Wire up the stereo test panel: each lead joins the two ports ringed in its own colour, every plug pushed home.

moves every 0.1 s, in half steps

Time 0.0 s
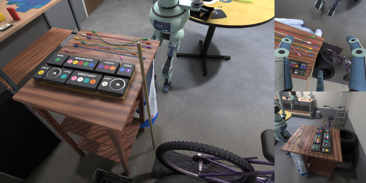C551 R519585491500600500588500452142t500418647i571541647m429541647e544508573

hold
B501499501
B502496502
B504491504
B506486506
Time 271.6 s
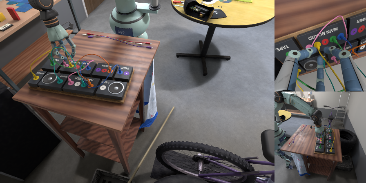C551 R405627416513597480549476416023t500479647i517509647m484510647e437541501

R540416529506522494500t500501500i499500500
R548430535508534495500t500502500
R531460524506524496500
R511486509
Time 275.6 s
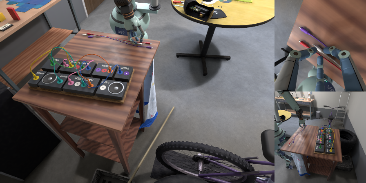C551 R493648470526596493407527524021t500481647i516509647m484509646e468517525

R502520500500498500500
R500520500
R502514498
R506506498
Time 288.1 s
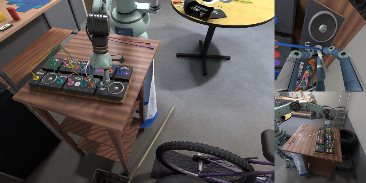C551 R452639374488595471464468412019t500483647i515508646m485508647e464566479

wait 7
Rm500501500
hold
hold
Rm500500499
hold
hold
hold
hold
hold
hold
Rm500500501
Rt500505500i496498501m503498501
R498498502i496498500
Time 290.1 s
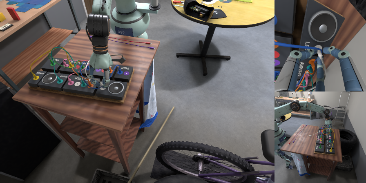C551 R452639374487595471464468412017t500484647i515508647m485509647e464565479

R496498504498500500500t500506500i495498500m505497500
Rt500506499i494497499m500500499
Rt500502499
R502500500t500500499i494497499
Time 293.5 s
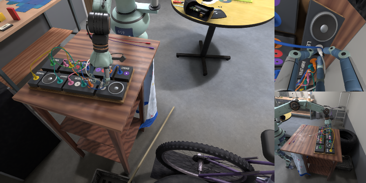C551 R452636376487595471463468413021t500481647i516509646m484509646e465562480

R499416522504498500500
R494416536508496498500t500501500
R491424546512496497500m501500500
R491446544i500499500
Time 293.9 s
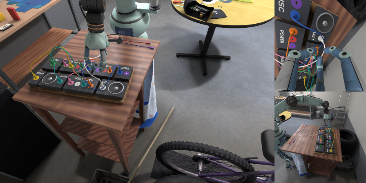C551 R451618383489596475465473411023t500481646i516510646m482509647e464552485

R492472536504498500500
R497490520m501500500
R500498506
hold
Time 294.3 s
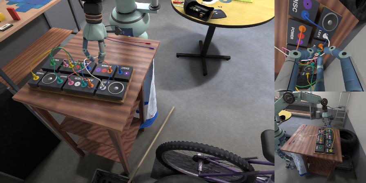C551 R450614388489597477465474410021t500482646i516509646m484509647e463546489

hold
R495504520512494497500
R487508543522488493500
R482518567525488491500
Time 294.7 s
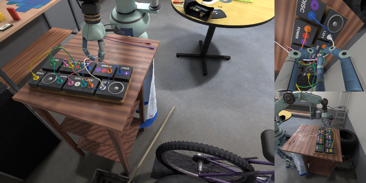C551 R449615393492598484469483406021t500482646i516509646m484509647e462547489

R477530585522490493500
R476536593522490495500
R476540595520490495500
R478544591518490495500
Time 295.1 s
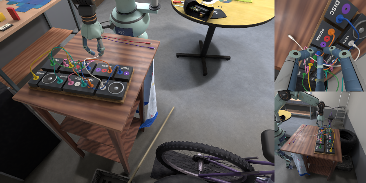C551 R444622413497600499476499403021t500482646i516509646m484509647e458538496

R476548593520490495500
R479550589520490495500
R479550579520492495500
R482552569520492495500
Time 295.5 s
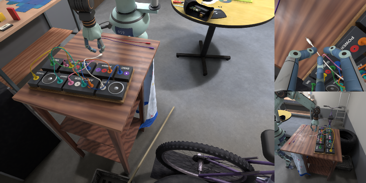C551 R440633433501599514484514402021t500482646i516509646m484509647e456534501

R487550553518492495500
R492546536516492495500
R495538520514492497500
R498522508510496499500
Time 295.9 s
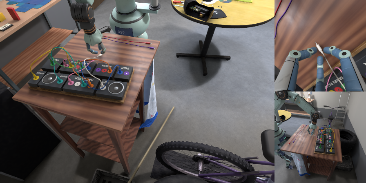C551 R438643442503597526490526404021t500482646i516509646m484509647e453538498

hold
R500500500
hold
R500502498
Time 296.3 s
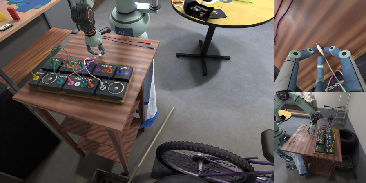C551 R437644442503596528491528404021t500482646i516509646m484509647e453539497

R496510498500512500500
R492518498500522500500
R492522498500522500500
R496520500500516500500
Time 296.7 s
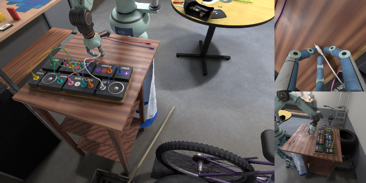C551 R436647441506596527479528406021t500482646i516509646m484509647e452541496

R500520500
R502520500
R502512502
R502506504
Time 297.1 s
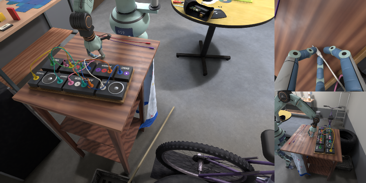C551 R436651441507596527476528407022t500481647i516509646m484509647e451542494

R502506506
R504504506
hold
hold
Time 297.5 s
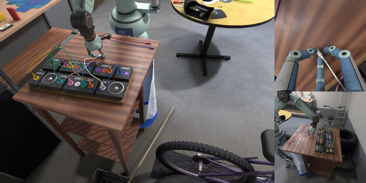C551 R437651442507596527476528407020t500483646i516509646m484509646e451542495

R500504502t500498501
hold
hold
R502504504i496498500m503497500
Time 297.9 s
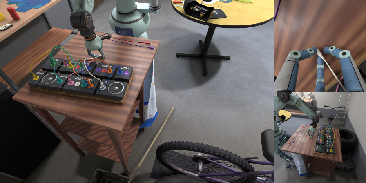C551 R437651443507596527476528407020t500483646i516509646m485509646e451542495

R504502506498502500500
R504504508m499500500
R502504508500500500500i496498500
R502502504
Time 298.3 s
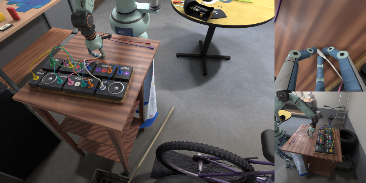C551 R437651444507596526475527407017t500481647i513507646m486508646e451540496

R502500502i497498501
R502492502t500501500i499500500m500500501
R500482502t500505498i496498497m504498498
R500466500t500507497i494497495m508496496
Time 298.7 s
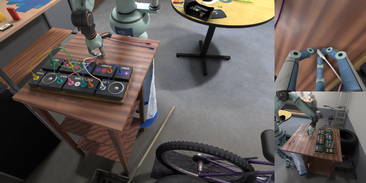C551 R437649444507596526475527407015t500482646i510505646m485508646e452539497

R500458500m507496497
R500474500i494498498
R500490500m506497498
hold
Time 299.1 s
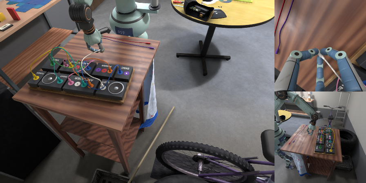C551 R437644444507596526475527407009t500487644i509503645m486507646e452537499

Rt500501500
R500498498t500502499i493499496m508497496
R498486494492494500500i492499496m509497496
R499470488484488497500
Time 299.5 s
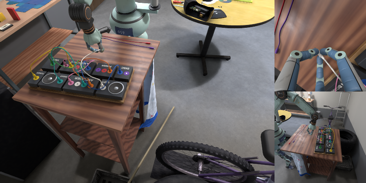C551 R437642444507597524477525406009t500487644i509503645m486507646e452536500

R499456482478484495500
R497452476474482494500
R496450472472480494500
R496454470472480496500t500501500m509497495
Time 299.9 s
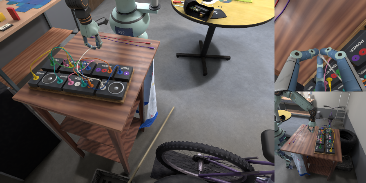C551 R437632438508599507491508401008t500488644i509503645m487507646e453529508

R496460468472480496500
R494464466472480494500
R494466464472480494500i491500496m509497496
R494466460470480494500
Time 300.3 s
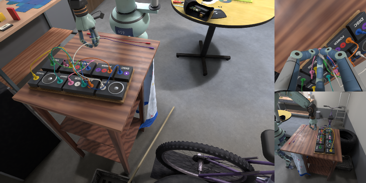C551 R436625431512599490504489401008t500487644i509503645m487507645e453525513

R495470458470480494500
R495472456470478494500
R493474455472478494500
R493476453472480494500
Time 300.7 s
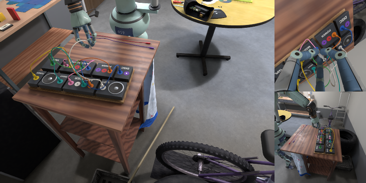C551 R435618421519594471519467407008t500488644i508503645m487507645e451525514

R491480451470480494500m510497496
R489484451470480494500
R487488453470480494500
R485492453472480494500i491500496
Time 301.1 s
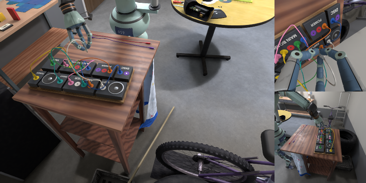C551 R433613408530583454532445423008t500488644i508503645m487507646e448528511

R483496447478484497500m510497495
R480502439484490499500
R476506430
R472510426
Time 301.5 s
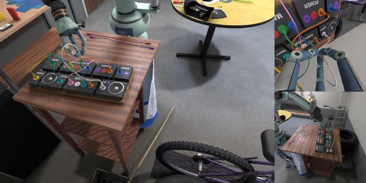C551 R428613395535577447538437433008t500488644i509503645m487507645e442537503

R470520430
R470532440
R470550462i490501496
R475562484498500500500t500503499i493498496m508496496
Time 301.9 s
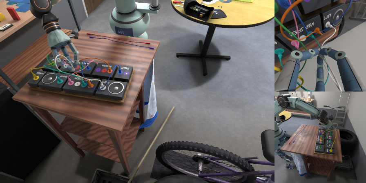C551 R422620383535577447538437432008t500488644i508503645m487507645e437552492

R484560497
R492556504
R498546504i492498497
R500532502
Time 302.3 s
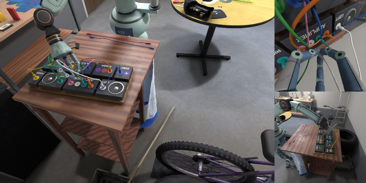C551 R419631383535577447538436433008t500488644i509502644m487507645e435557490

R500518502
R500506502t500503499i492498496m509496496
hold
hold
